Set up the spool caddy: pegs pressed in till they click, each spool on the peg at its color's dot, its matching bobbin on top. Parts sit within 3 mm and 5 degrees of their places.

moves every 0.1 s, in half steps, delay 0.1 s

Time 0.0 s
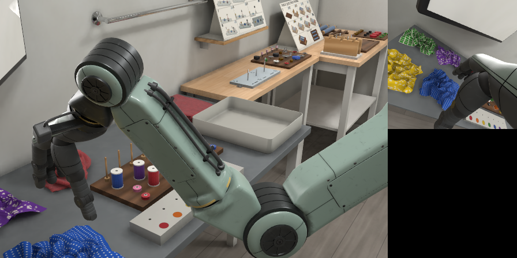C525 R447602403500600500428500570115t519487648i527625649m505626650r484626645e530607393

hold
B504500496
B514500486
B526499473
R495504509 B537499461
R496504512 B546498454
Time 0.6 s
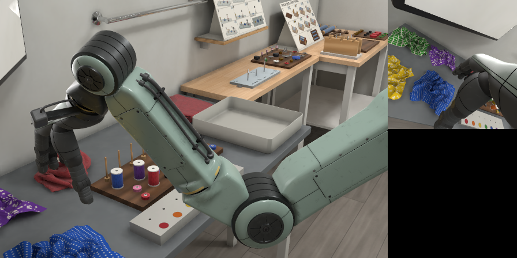C525 R441602424500600501434499575115t519487648i527625649m505626650r484626645e523607407

B552498448
B553497447
B550498449
B543498456
B534499465
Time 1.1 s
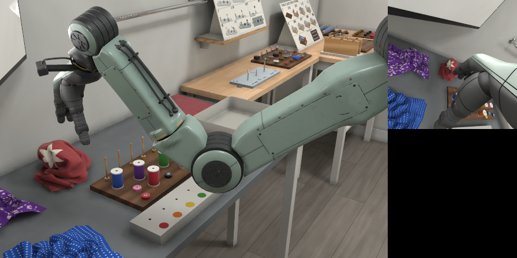C525 R433602476500600500448500585115t519487648i527625649m505626650r484626645e512607441

B523499477
R501496492 B511500490
hold
R501498492
hold
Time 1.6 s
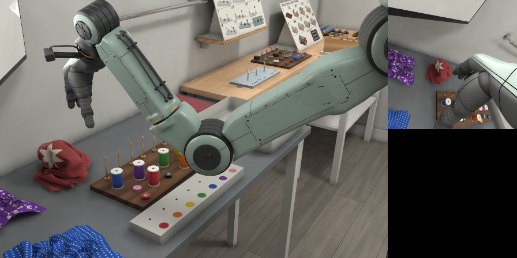C525 R433602492500600500453500588115t519487648i527625649m505626650r484626645e509607457

hold
hold
hold
hold
Rm500499500
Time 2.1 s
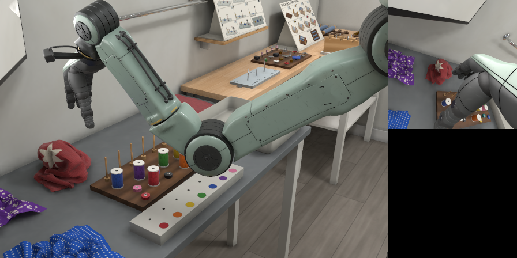C525 R433602492500600500453500588115t519487648i527625649m505626650r484626645e509607457

Ri498500500m500486501r500492501
Ri495500500m500449485r500462497
Ri493500499m502433456r502429468
Rm503450447r502438444
Rm502480462r504468443
